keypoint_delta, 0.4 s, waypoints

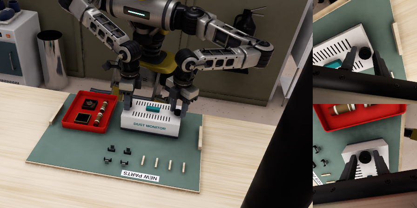R -46 675 857, 0 100 -1, 12 0 99, 38. L 134 676 829, 0 100 0, 69 0 -72, 38. Camera 1614, 5 62 79, 100 -8 0

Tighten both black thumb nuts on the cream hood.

R494446509501501500493500501 L520443500506499506494500493
